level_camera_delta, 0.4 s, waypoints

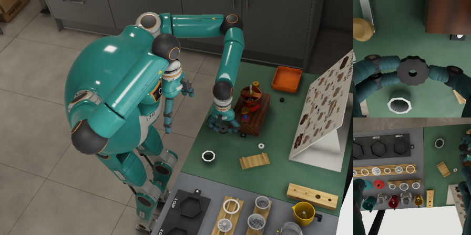R -106 881 795, 1 100 0, 40 0 92, 126, tips 0 -75 146, 12 74 147, -12 74 147. L 28 1298 1039, -3 100 2, 92 3 -39, 32, tips 0 27 129, 12 -22 131, -12 -22 131. Base. Camera 1352, -9 75 65, 99 12 0

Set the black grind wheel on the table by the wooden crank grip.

R500500500 L492553493500500500486t500494498i500505498m500506498 B500500500
